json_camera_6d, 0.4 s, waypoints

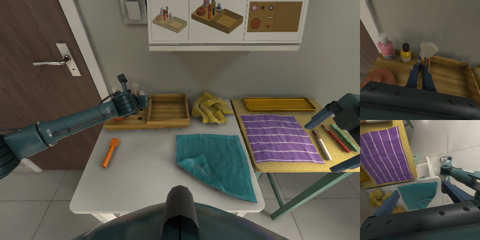R 354 61 404, -17 62 76, 0 77 -63, 110. L -177 -84 695, -4 -19 98, 100 -4 3, 12. Base. Head 0 46. Camera 538, 0 -70 -72
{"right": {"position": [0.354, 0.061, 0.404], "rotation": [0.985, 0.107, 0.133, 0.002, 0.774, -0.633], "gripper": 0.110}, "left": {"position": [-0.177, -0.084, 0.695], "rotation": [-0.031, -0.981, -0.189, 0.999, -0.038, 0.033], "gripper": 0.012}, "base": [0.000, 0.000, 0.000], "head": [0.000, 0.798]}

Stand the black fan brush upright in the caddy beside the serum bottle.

{"right": {"position": [0.354, 0.061, 0.404], "rotation": [0.985, 0.107, 0.133, 0.002, 0.774, -0.633], "gripper": 0.110}, "left": {"position": [-0.177, -0.069, 0.711], "rotation": [-0.028, -0.981, -0.190, 0.999, -0.035, 0.034], "gripper": 0.008}, "base": [0.000, 0.000, 0.000], "head": [0.000, 0.797]}
